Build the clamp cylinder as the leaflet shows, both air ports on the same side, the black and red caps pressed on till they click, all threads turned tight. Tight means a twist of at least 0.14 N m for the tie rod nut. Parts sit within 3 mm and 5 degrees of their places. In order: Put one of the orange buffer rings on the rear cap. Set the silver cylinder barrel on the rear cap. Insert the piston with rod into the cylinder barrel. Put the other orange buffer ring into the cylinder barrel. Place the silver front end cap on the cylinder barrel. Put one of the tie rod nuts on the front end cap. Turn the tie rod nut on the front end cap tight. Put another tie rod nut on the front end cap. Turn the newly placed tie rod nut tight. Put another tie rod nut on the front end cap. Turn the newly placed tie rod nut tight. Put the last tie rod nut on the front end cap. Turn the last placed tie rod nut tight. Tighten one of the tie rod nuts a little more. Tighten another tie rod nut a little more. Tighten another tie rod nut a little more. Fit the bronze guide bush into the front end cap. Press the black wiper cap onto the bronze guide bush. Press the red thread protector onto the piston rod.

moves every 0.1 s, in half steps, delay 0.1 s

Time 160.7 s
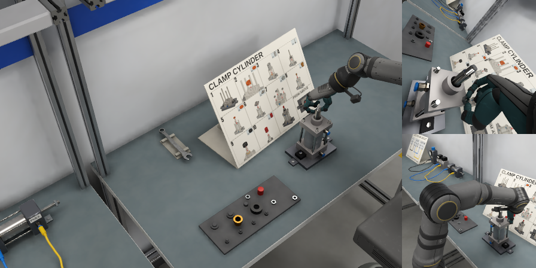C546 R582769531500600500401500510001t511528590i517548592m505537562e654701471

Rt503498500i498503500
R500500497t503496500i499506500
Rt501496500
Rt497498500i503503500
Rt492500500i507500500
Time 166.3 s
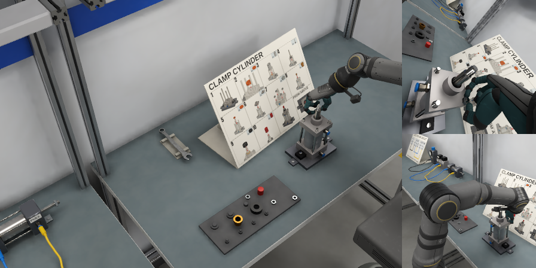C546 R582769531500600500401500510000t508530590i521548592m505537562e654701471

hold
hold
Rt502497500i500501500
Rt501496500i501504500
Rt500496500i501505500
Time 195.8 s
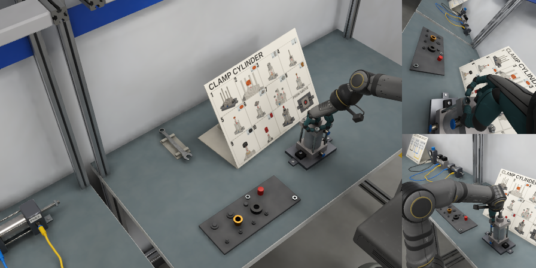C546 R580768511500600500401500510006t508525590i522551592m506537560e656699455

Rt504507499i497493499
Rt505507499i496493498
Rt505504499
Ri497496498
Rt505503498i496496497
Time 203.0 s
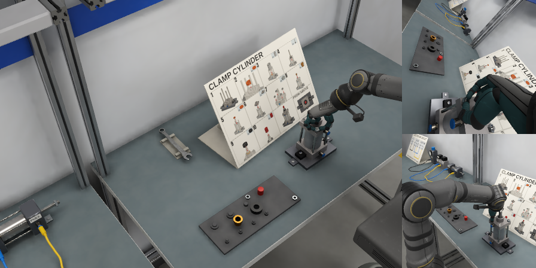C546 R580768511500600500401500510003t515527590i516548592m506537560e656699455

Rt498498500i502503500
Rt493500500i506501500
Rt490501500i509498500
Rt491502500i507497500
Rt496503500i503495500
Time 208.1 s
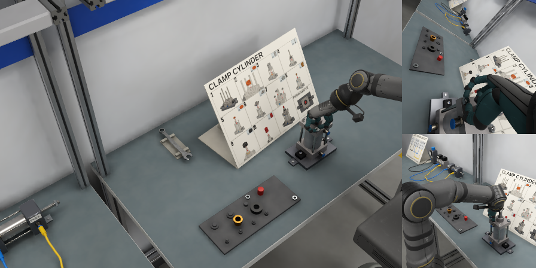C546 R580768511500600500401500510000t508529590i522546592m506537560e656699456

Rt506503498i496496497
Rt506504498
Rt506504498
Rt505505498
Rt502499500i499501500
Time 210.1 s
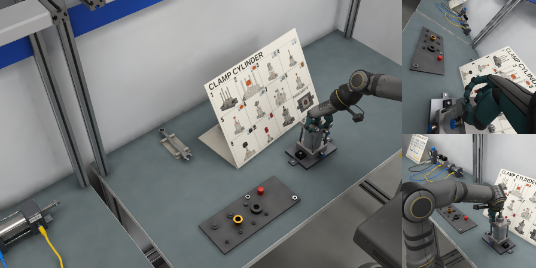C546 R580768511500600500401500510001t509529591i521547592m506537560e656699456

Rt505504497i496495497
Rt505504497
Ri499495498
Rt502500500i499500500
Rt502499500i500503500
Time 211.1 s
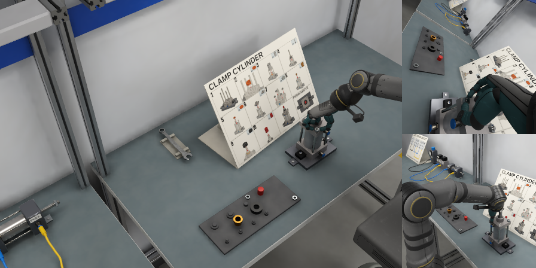C546 R580768511500600500401500510008t515524590i516553592m506537560e656699456

Ri505496500
Rt498504500i501495500
Rt503506499i497493498
Rt505508499i496492498
Rt505505499i496494498
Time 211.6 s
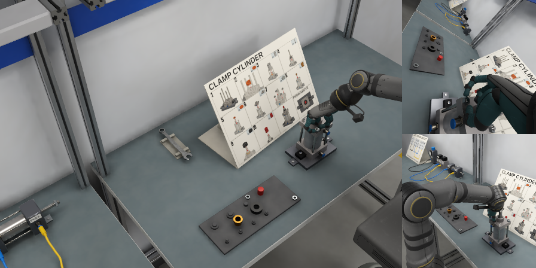C546 R580768511500600500401500510001t507528590i523547592m506537560e656699456

hold
Rt505503498i496496497
Rt505503498i496496497
Rt506503498i496496497
Rt506504498
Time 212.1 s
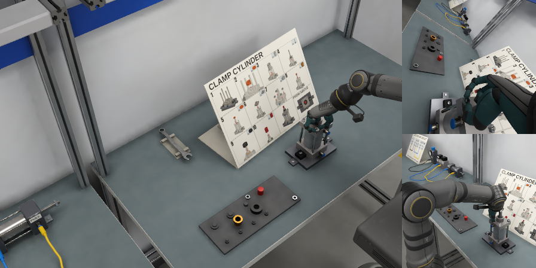C546 R580768511500600500401500510001t509528590i520547593m506537560e656699455

Rt506504498i497495497
Ri498495497
Rt504505498
Rt501499500i499501500
Rt501497499i499504499
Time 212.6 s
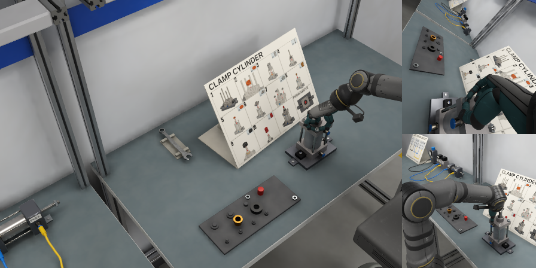C546 R580768511500600500401500510003t515527590i515548592m506537560e656699456

Ri500505499
Rt498498499i502503499
Rt493500500i506500500
Rt491501500i509498500
Rt491502500i507497500
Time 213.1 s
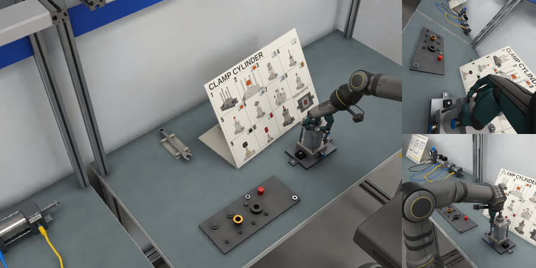C546 R580768511500600500401500510008t513524589i517553592m506537560e656699456

Rt496503500i503496500
Rt501506500i499494499
Rt504507499i496492498
Rt505506499
hold
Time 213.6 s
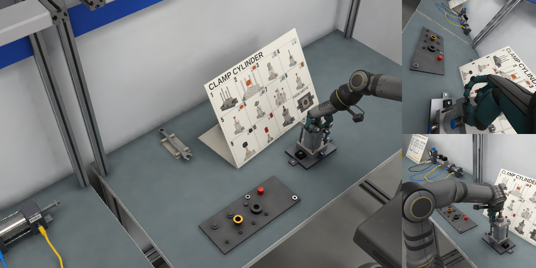C546 R580768511500600500401500510000t507529590i523547591m506537560e656699456

Rt505503499i496496498
Rt506503498
Ri496496497
Rt507503498i497495497
Ri497495497
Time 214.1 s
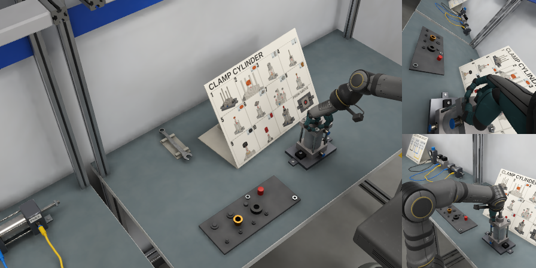C546 R580768511500600500401500510001t509529590i519548592m506537560e656699456

Rt507504498
Ri498495497
Rt504499500i499500500
Rt503498500i499503500
Rt503497500i500505500
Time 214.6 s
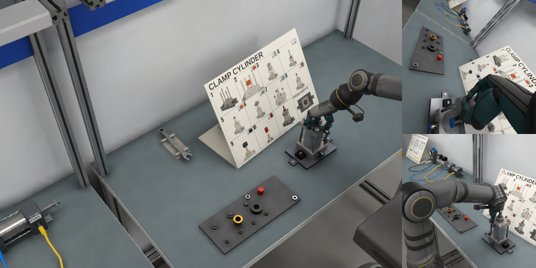C546 R580768511500600500401500510003t514527590i515549592m506537560e656699456

Rt500498499i501503499
Rt495499499i504501499
Rt491501500i508498500
Rt490502500i508497500
Rt494503500i505496500
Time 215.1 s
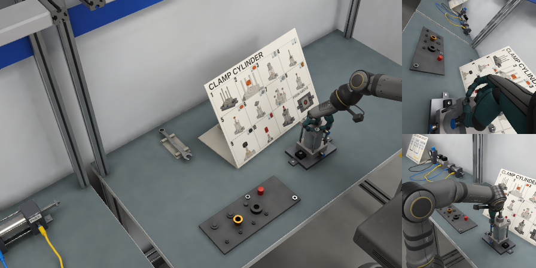C546 R580768511500600500401500510007t509525590i521552592m506537560e656699455

Rt499505500i500495499
Rt504507499i497493498
Rt505507499i496493498
Rt505504499
hold
Rt505503498i496496497
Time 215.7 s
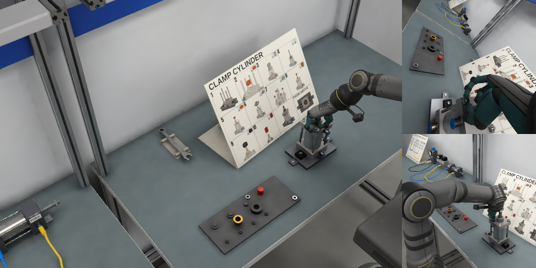C546 R580768511500600500401500510000t508530590i522546592m506537560e656699456

Rt506503498
Ri496496497
Rt506504498i496496497
Rt506504498
hold
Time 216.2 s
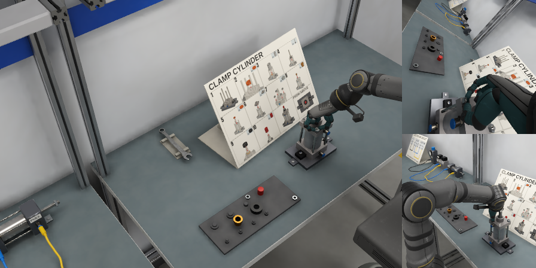C546 R580768511500600500401500510002t512528590i517548592m506537560e656699456

Rt505505498i500495498
Rt503499500i499502500
Rt503497500i499505500
Rt501497500
Rt497498500i503503500
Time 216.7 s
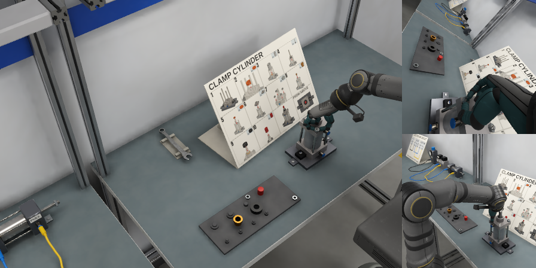C546 R580768511500600500401500510006t516525590i515551592m506537560e656699456

Rt492500500i507499500
R500500503t490502500i509497500
Rt492503500i506496500
Rt497504499i502495499
Rt502506499i498493498
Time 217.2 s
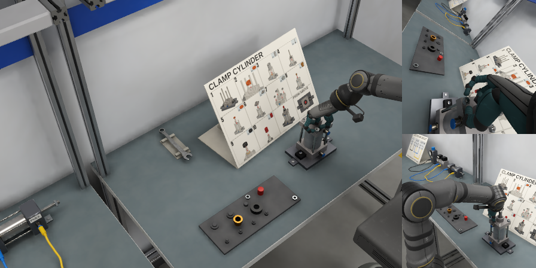C546 R580768511500600500401500510005t506526590i524550592m506537560e656699456

Rt505507499i496493498
Rt505505499
R501500501
Rt505503499i497496498
Rt505503498i496496497
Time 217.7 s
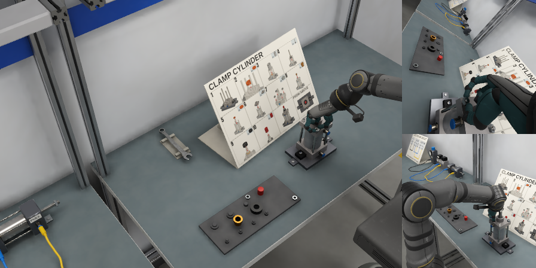C546 R580768511500600500401500510000t508530590i522547592m506537560e656699456

Rt506503498i496496497
Rt506503498i496496497
Rt506504498i497495497
hold
Rt504505498
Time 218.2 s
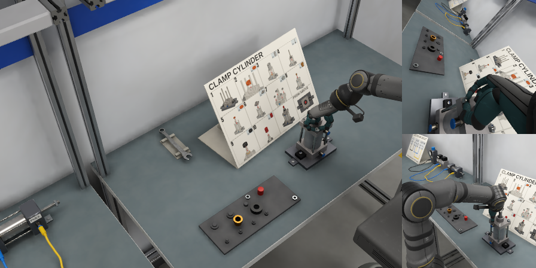C546 R580768511500600500401500510002t513527590i517548592m506537560e656699456

Rt502499500i499501500
Rt502498500i499504500
Rt502497500i499505500
Rt499498499i502503499
Rt494499500i505501500
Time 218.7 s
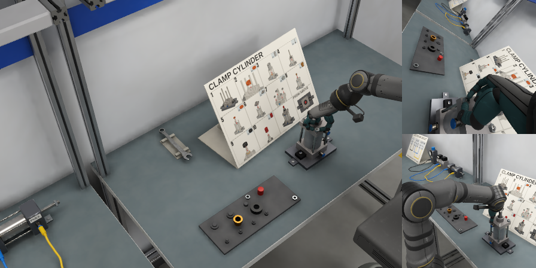C546 R580768511500600500401500510007t516525590i515552592m506537560e656699456

Rt490501500i508498500
Rt490502500i507497500
Rt495503500i504496500
Rt501505499i500494498
Rt504507499i496492498
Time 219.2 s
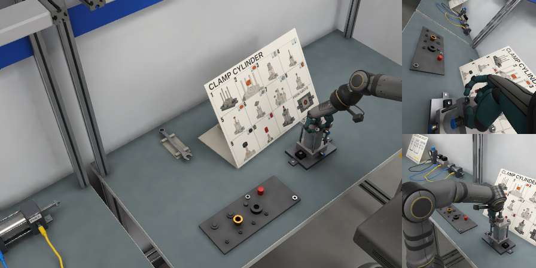C546 R580768511500600500401500510004t505526590i524549592m506537560e656699456

Rt506506499
hold
hold
Rt505503498i497496497
Rt505503498i496496497
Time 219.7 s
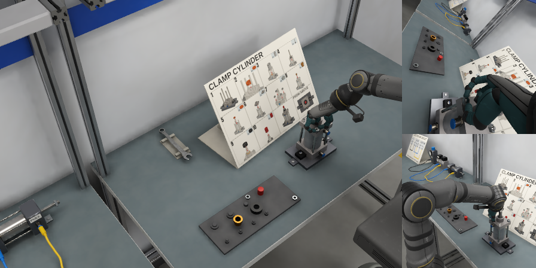C546 R580768511500600500401500510000t509529590i522547593m506537560e656699456

Rt506503498i496496497
Rt506504498i496496497
hold
Rt504505498
Rt502500500i499500500
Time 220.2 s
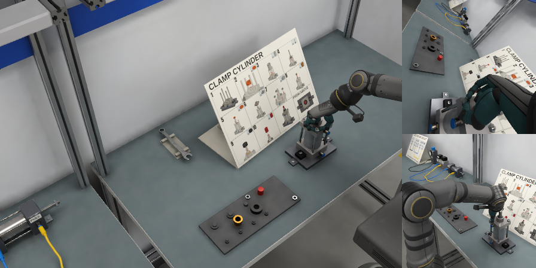C546 R580768511500600500401500510003t514527590i516548592m506537560e656699456

Rt502498500i499502500
Rt502497499i499505499
Rt500498499i500504499
Rt496499500i504502500
Rt492500500i507499500
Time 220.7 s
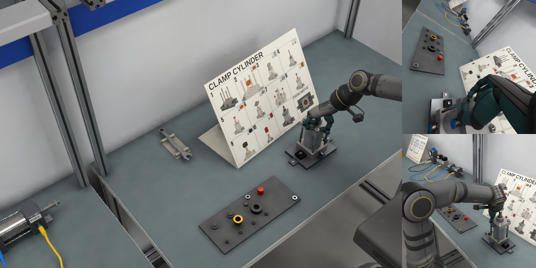C546 R580768511500600500401500510008t515525589i515553592m506537560e656699456

Rt490502500i508497500
Ri505496499
Rt498504500i501495499
Rt503506499i498493498
Rt505508499i496493498
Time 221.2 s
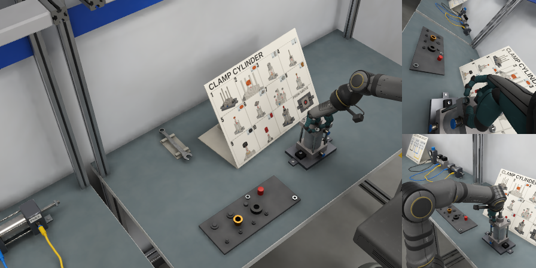C546 R580768511500600500401500510003t506527590i523548591m506537560e656699456

Rt505505499
hold
Rt505503499i497496498
Rt505503499i496496498
Rt506503498
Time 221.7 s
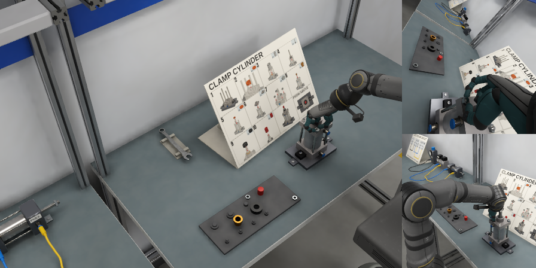C546 R580768511500600500401500510000t508530590i521547592m506537560e656699456

Rt507503498i496496497
Rt507503498
Rt507504498i498495498
hold
Rt503499500i499501500
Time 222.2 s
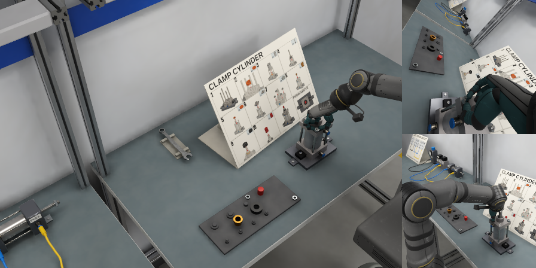C546 R580768511500600500401500510003t513527590i516548592m506537560e656699456

Rt503497499i499504499
Ri499505499
Rt498498500i502503500
Rt494500500i506500500
Rt490501500i509497500
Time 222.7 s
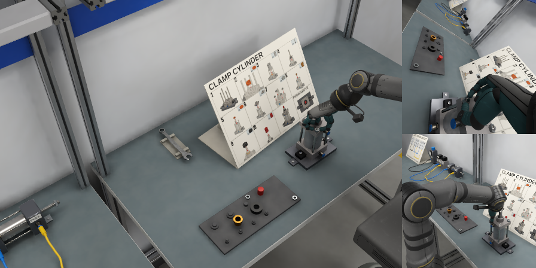C546 R580768511500600500401500510008t514525590i516553592m506537560e656699456

Rt491502500
Rt496503500i503496500
Rt502505500i499494499
Rt505507499i496492498
Rt505506499
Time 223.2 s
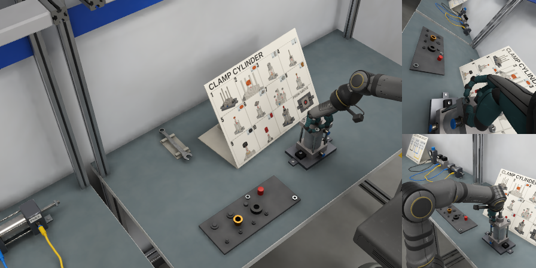C546 R580768511500600500401500510001t507528590i523547592m506537560e656699456

Rt504504499
Ri497496498
Rt505503498i496496497
Rt505503498
Rt506503498i496496497
Rt506504498
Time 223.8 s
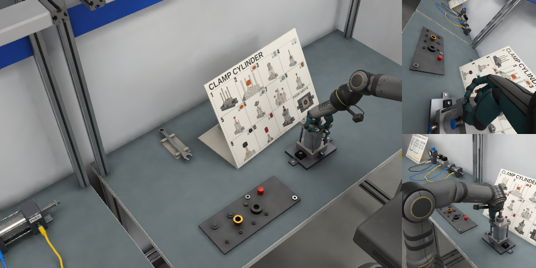C546 R580768511500600500401500510001t510528590i520547592m506537560e656699456

hold
Rt505505498i499495498
Rt503500500i499500500
Rt503498500i499503500
Rt502497499i499505499
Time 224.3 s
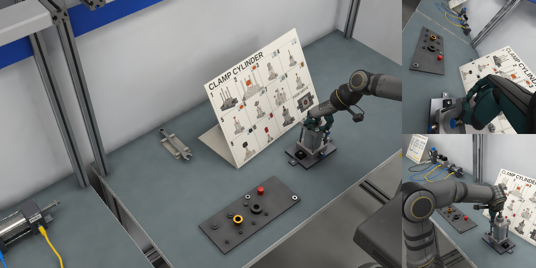C546 R580768511500600500401500510003t514527590i516548593m506537560e656699456

Rt500498499i501504499
Rt495499500i504502500
Rt491501500i508499500
Rt490502500i508497500
Rt494503500i505496500
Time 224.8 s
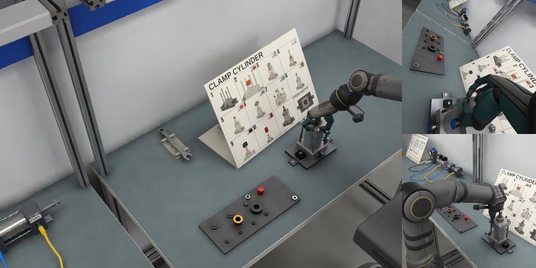C546 R580768511500600500401500510008t511524590i519553592m506537560e656699456

Rt499505500i500494499
Rt504507499i497492498
Rt505507499i496492498
Rt505504499i497495498
Ri496496498
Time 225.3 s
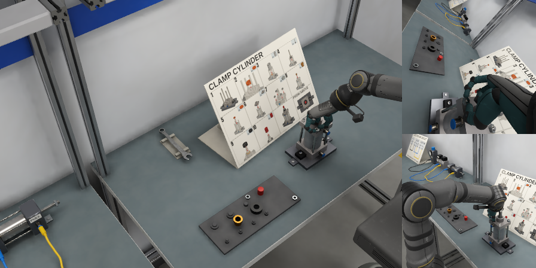C546 R580768511500600500401500510000t507530590i523546592m506537560e656699456

Rt505503498
R501502501t506503498i496496497
Ri496496497
Rt506504498
Rt505504498i497495497
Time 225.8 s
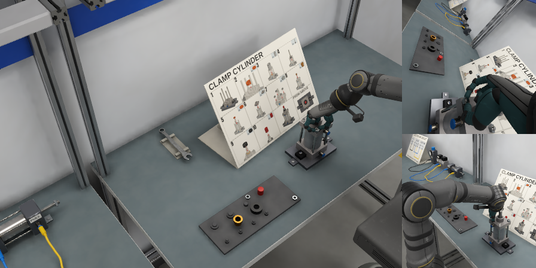C546 R580768511500600500401500510002t511528590i519548592m506537560e656699456

Rt505505498
hold
Rt502499500i499502500
Rt501497500i499505500
hold
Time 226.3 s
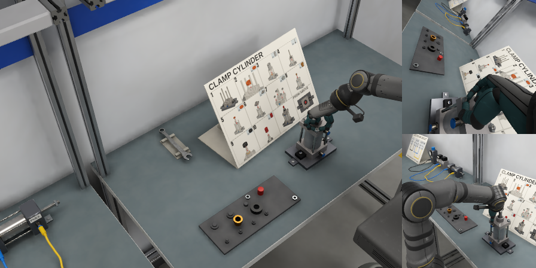C546 R580768511500600500401500510003t515527590i515548592m506537560e656699456

Rt497498500i503503500
Rt493500500i507499500
Rt490501500i509497500
Rt492502500i506496500
Rt497504499i502495499
